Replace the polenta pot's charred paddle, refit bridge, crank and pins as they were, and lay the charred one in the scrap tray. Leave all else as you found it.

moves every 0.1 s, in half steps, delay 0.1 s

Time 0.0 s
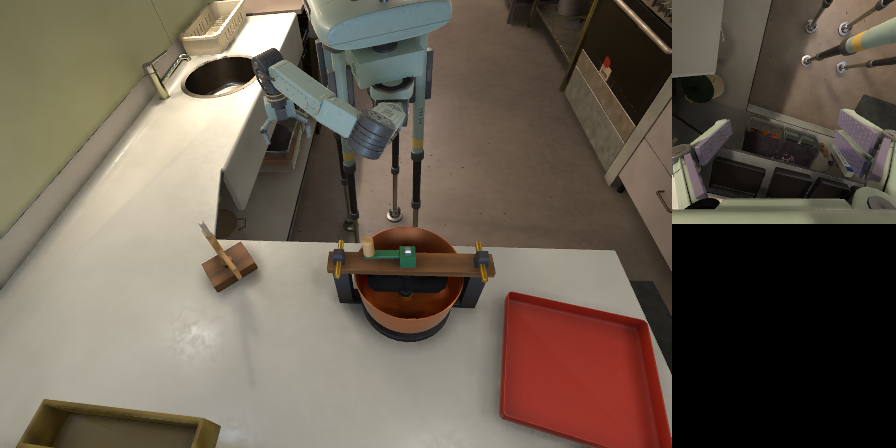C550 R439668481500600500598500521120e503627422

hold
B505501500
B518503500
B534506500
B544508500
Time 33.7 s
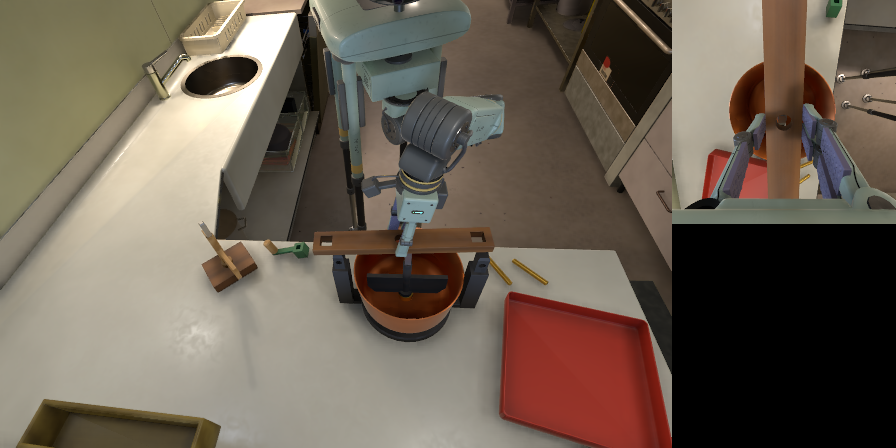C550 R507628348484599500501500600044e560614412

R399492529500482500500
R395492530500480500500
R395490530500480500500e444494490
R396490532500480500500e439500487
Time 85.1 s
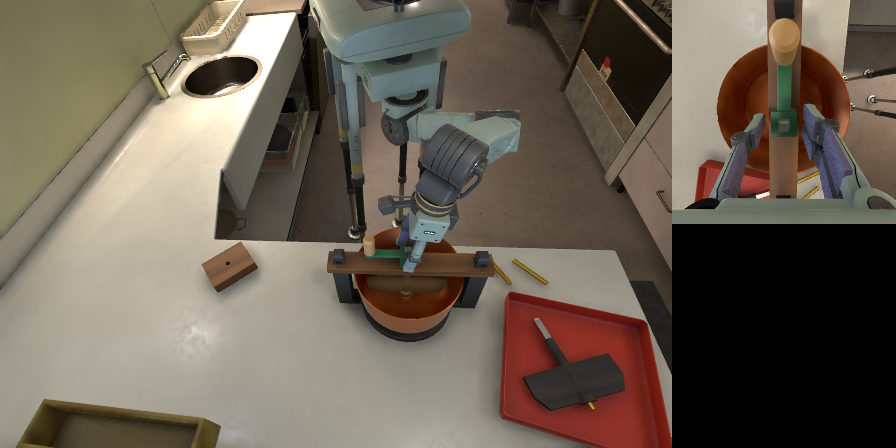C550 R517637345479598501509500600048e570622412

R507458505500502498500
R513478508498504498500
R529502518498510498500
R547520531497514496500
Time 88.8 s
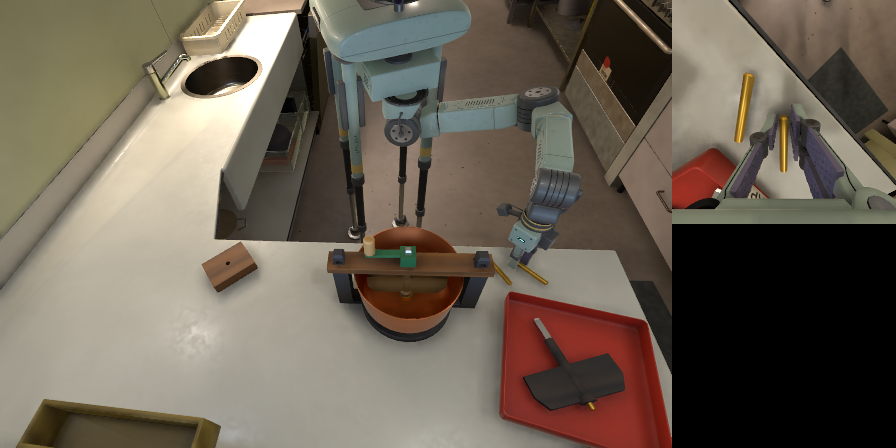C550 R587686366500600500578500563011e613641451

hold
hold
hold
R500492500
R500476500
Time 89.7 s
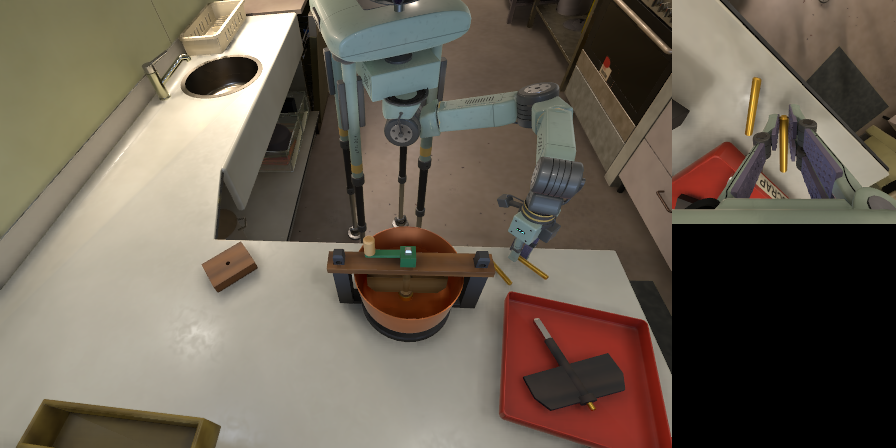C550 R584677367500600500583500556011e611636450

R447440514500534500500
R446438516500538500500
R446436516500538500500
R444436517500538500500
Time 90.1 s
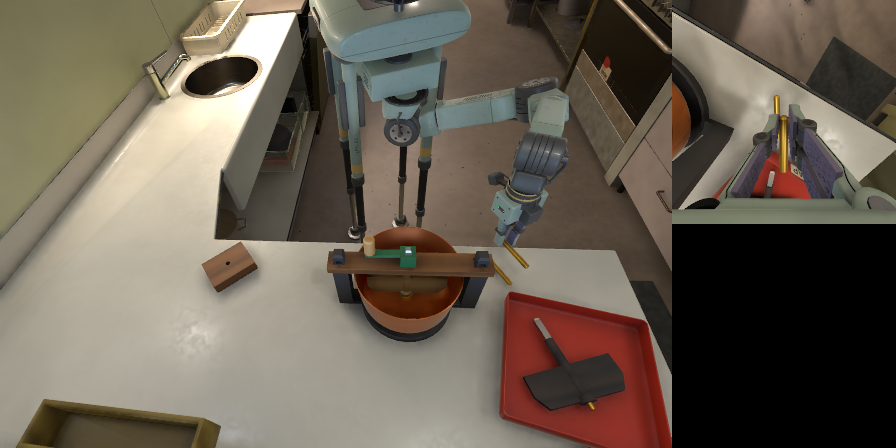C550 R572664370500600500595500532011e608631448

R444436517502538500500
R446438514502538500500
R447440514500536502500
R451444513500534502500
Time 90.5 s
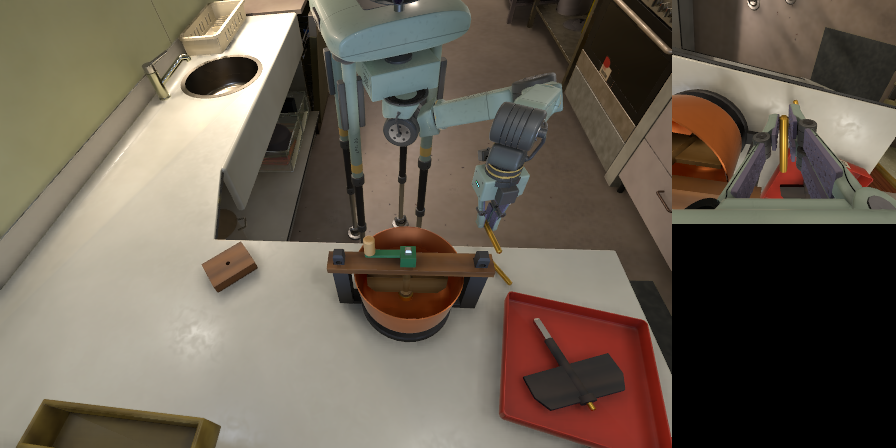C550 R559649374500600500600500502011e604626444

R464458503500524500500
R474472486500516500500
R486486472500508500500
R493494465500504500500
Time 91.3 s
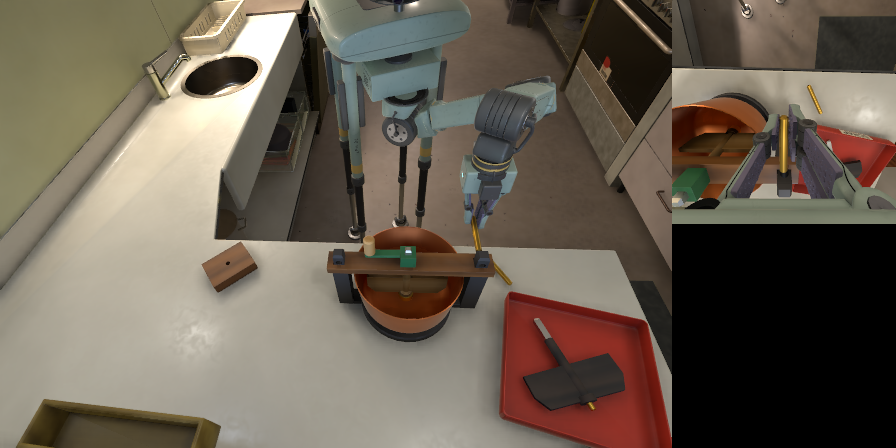C550 R554644368500600500600500491011e597623436

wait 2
R501502492
R502502484
R501502478
R498502476
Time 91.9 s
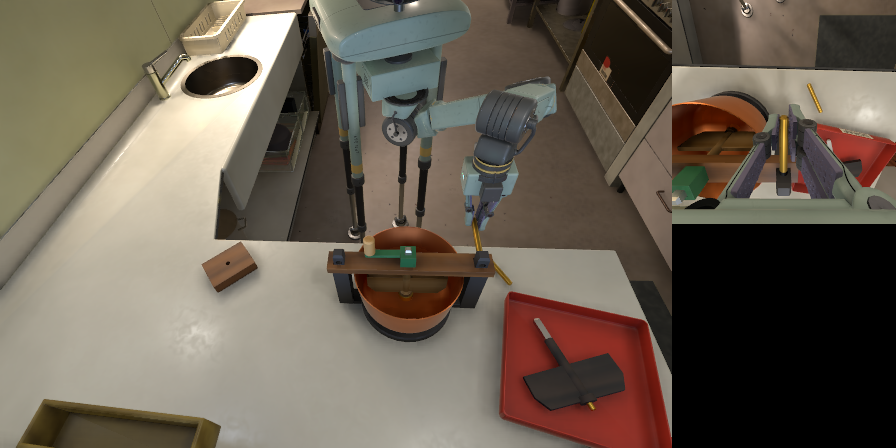C550 R554644365500600500600500491011e596623434

R498500472
R497498468
R496500462
R496500460
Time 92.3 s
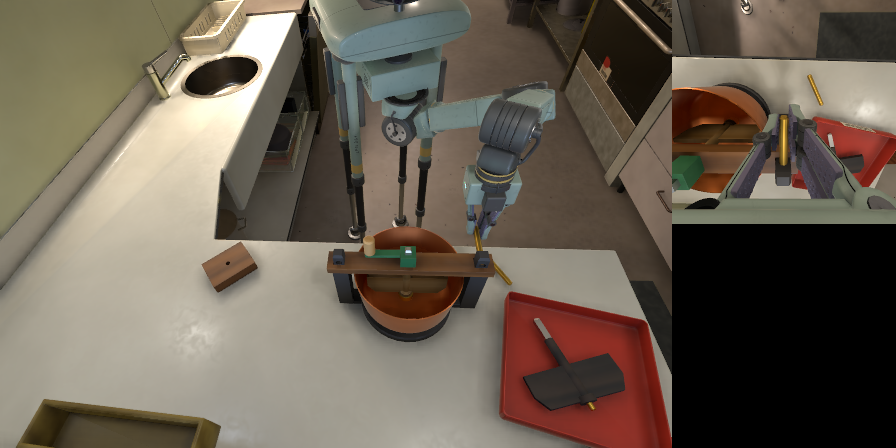C550 R554644358500600501600500491011e592623429

R496500462
R497500468
R497500480
hold
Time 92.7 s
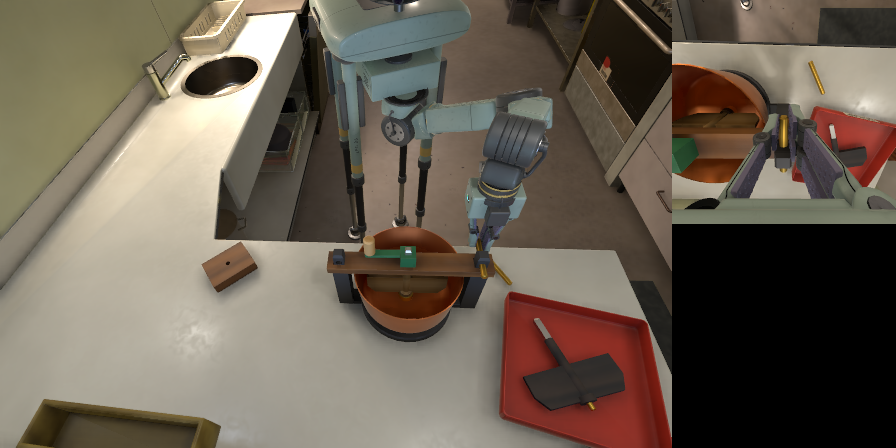C550 R553644352500600501600500491011e587623424

hold
R502498502
hold
hold
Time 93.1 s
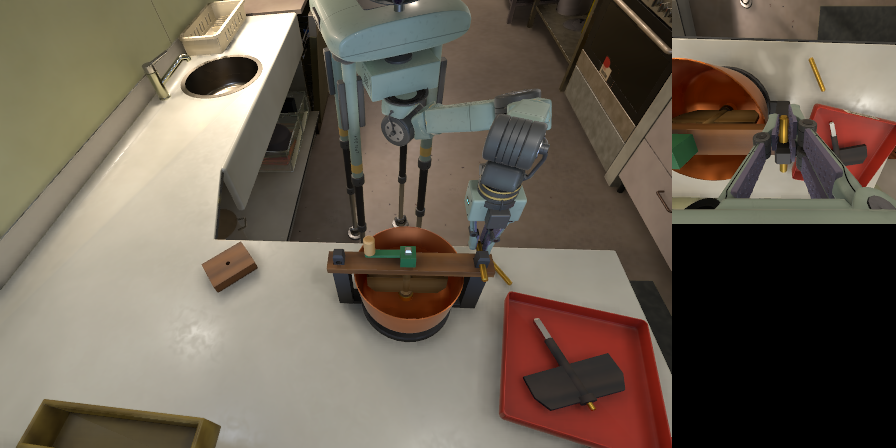C550 R553644352500600500600500491011e588623425

hold
R500500500500500500517
hold
hold
hold
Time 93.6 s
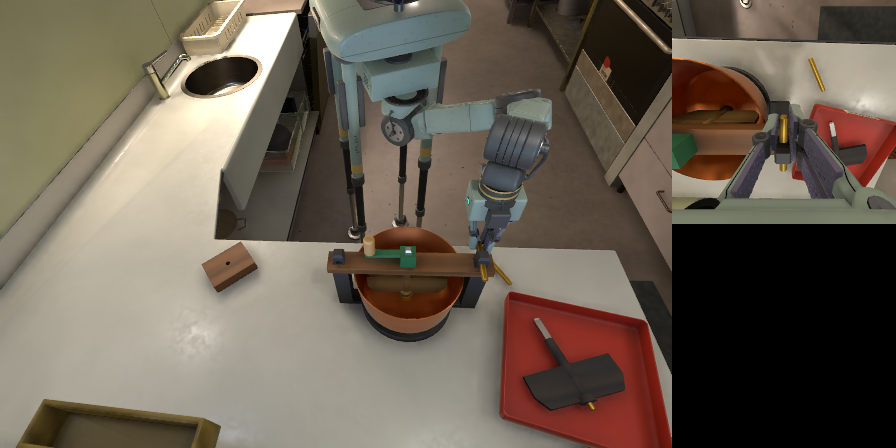C550 R553644352500600500600500491018e588623425

hold
hold
R501494504
R500482512
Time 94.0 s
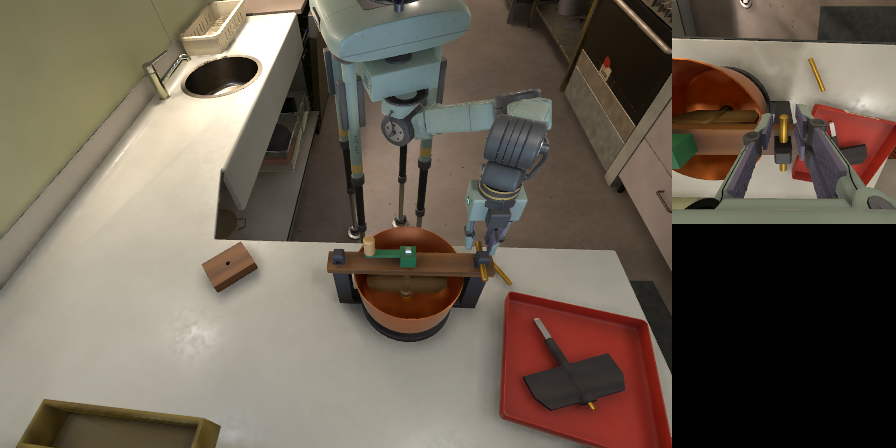C550 R553644352500600500600500491028e588623425

R503480518500498500500
R507488519500496500500
R519510521500490500500
R532534527500482500500e540510538
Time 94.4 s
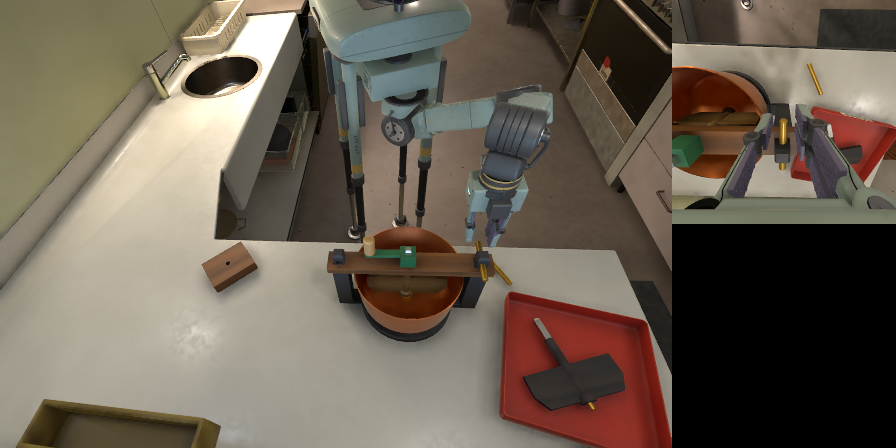C550 R554641355500600500600500493028e590622428

R542556534500476500500
R548572539500472500500
R548584537500468502500
R544592536500466502500
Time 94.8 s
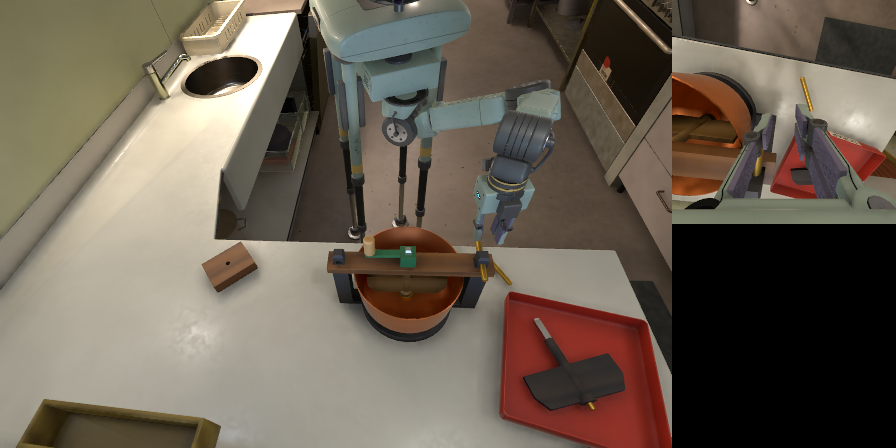C550 R565656364500600500599500515028e602628439

R535590529500468500500
R530590524502470500500
R523578517502474500500
R514556510500482500500
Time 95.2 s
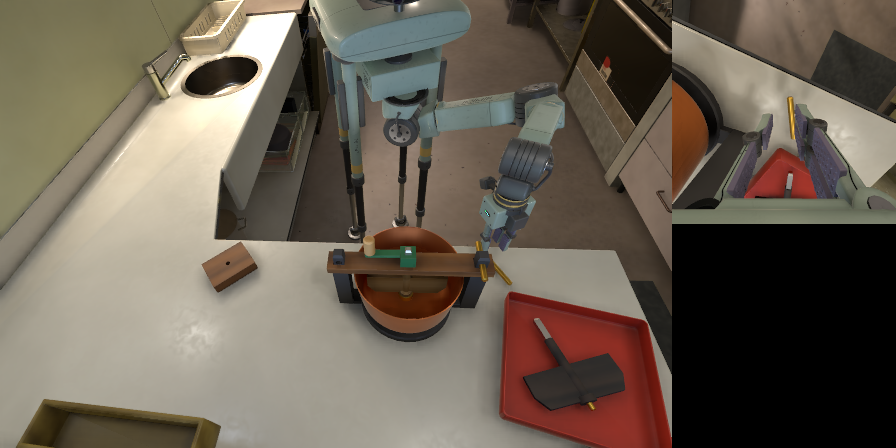C550 R570673368500600500594500534028e610636447

R505532505500490500500
R503512504
hold
hold
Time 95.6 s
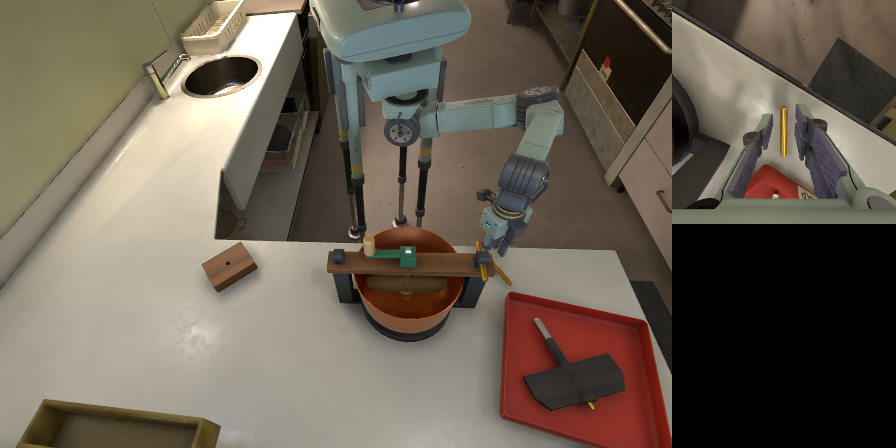C550 R572679370500600500592500540028e611638448

hold
hold
R500516498
R498530498
R498536500
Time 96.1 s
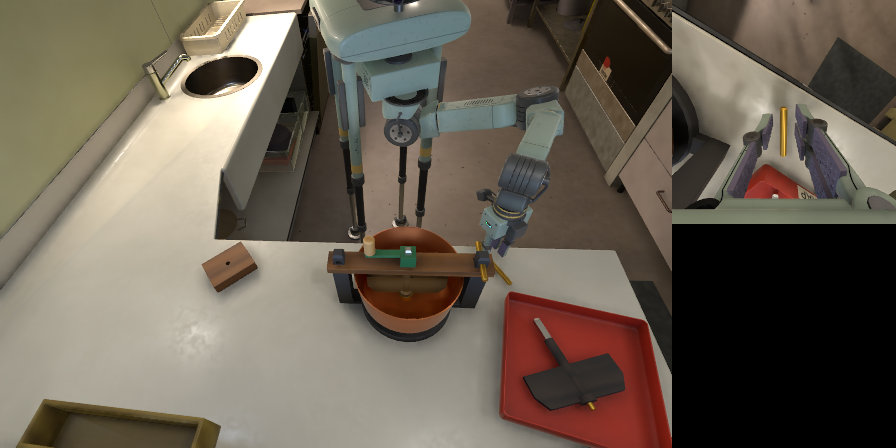C550 R572681369500600500592500540028e611639448

R500534502
R500522500
hold
R500500500
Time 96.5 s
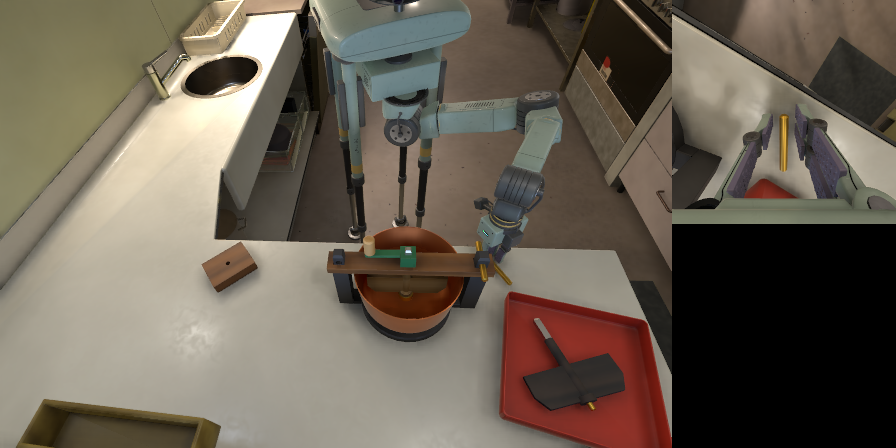C550 R572686369500600500592500540028e612642448

R500500500500502500478
hold
hold
hold
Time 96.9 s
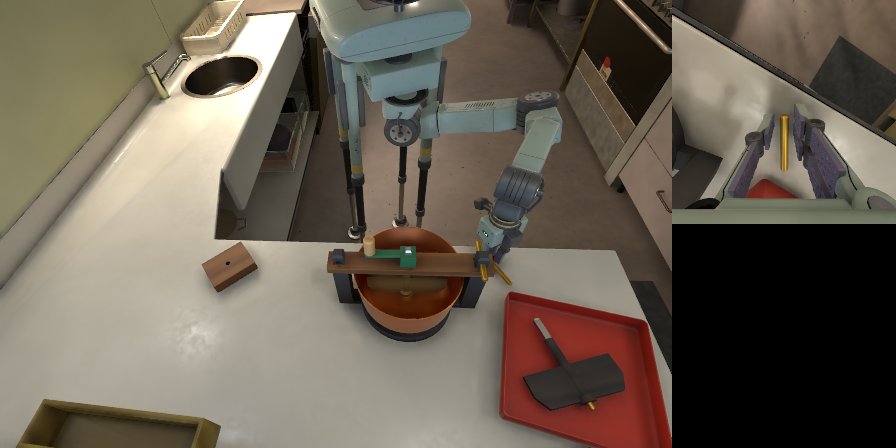C550 R572686369500600500592500539013e612642448

hold
hold
R500498500
R500484500
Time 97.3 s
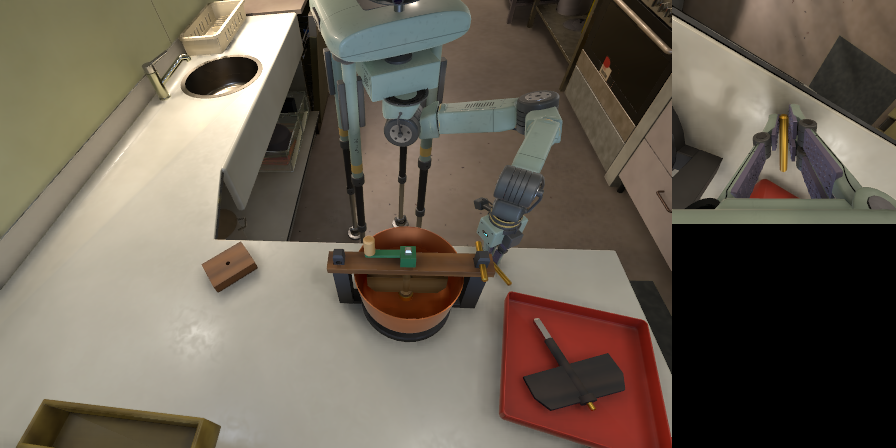C550 R572686369500600500592500539011e612642448

R498466500
R484446502498502500500
R468432505500506500500
R451418507500512500500e475452483
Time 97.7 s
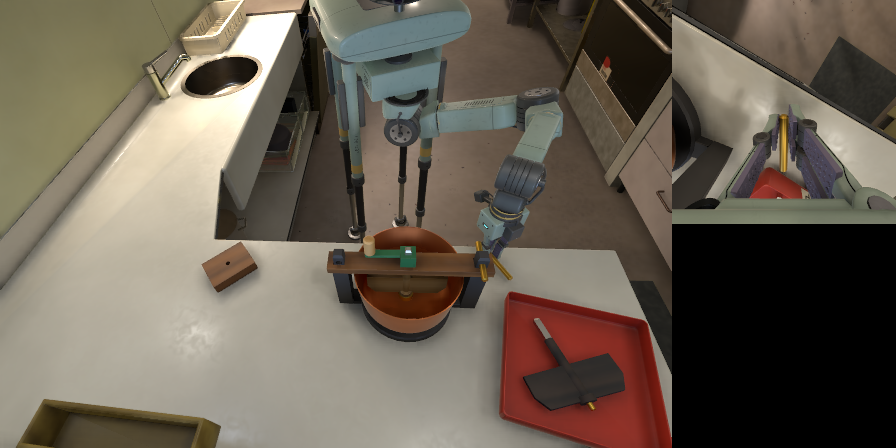C550 R568676370500600500593500537011e610637447

R438410507500514500500e468446478
R432410508500516500500
R429412511500516500500
R421422512500516500500
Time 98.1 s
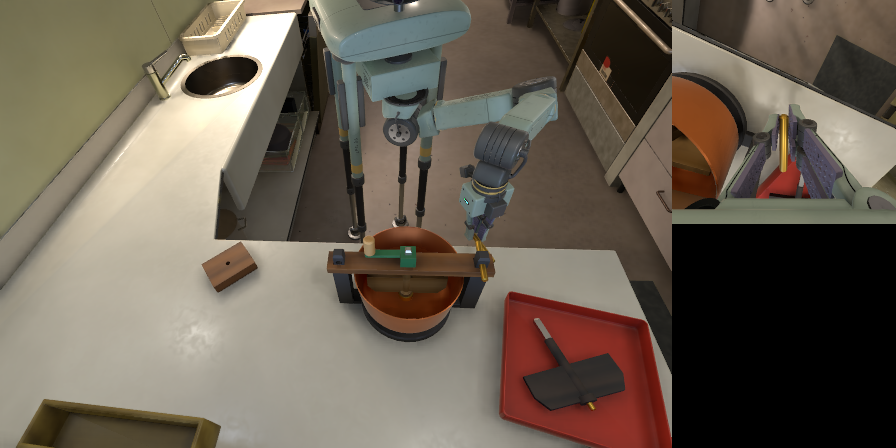C550 R555658372500600500596500527011e603626442

R413432511500516500500
R403446513500518500500
R397458513500516502500
R393474516500516502500e448470463
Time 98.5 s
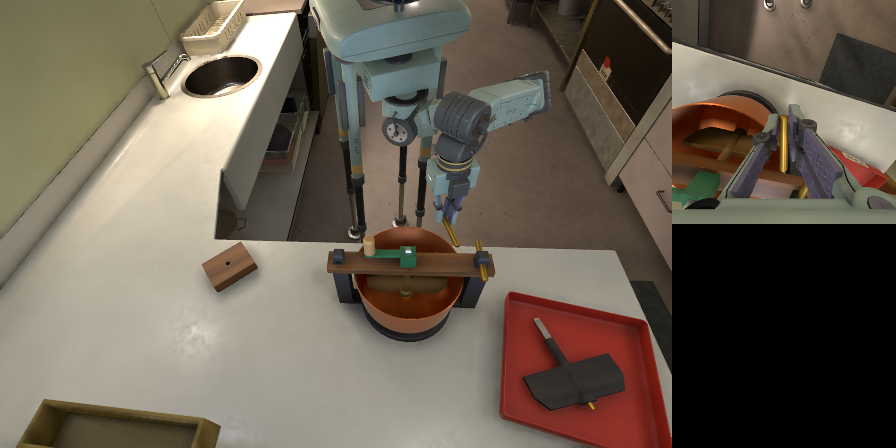C550 R532645375500600500599500514011e593619434

R387486515500516500500e444472462
R387496515500516500500e443484456
R389500515500516502500e442508440
R389500515500516502500e438512439
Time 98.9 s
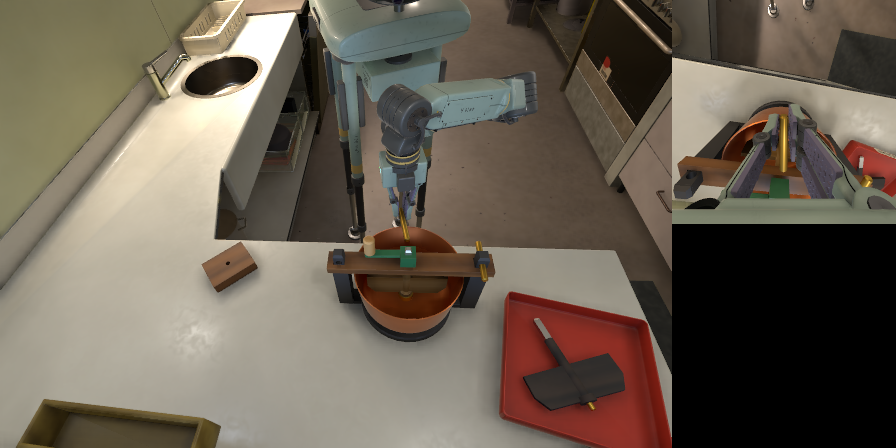C550 R511644378500600500600500503011e581616424

R389500515500514500500
R399500513498512500500
R411500511498512502500
R439500497500508502500
